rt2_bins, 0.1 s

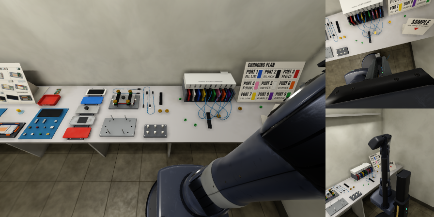R 299 -291 1283, 28 1 -96, 5 -100 0, 15. Base. Head 0 52. Camera 15 153 1541, 61 0 -79, 0 -100 0

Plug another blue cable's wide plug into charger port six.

0 128 128 128 128 128 128 255 128 128 128 128 128
